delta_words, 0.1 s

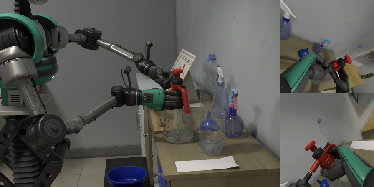R 123 294 1328, 83 14 54, 55 -5 -83, 49, tips 18 23 124, 21 87 125, 4 86 126, -12 90 122, -26 93 108. L 89 262 1398, -3 27 -96, -97 -25 -4, 0, tips 14 -50 122, 22 -47 124, 5 -50 124, -10 -44 55, -22 -42 51. Base. Camera 1331, -1 21 98, 100 5 0

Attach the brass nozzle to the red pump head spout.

R left 4 down 3 away 11 tipaway 1 ccw 2 close 15t498510497i500485499m500489499r500499500l498498500 L right 1 near 6 tipaway 0t500504500i502497501m500498501r500499498l500499498 B500500500
